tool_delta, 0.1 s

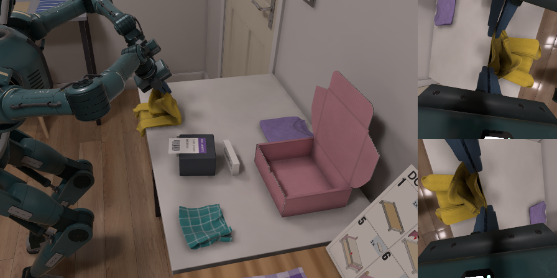R -123 699 1166, 41 81 42, 83 -52 20, 3. L -154 688 1251, 56 80 -21, -83 52 -20, 2. Base. Camera 830, 2 61 79, 100 -3 0

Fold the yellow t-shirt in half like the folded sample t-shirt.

R500516500503500501503 L499481500497500499499
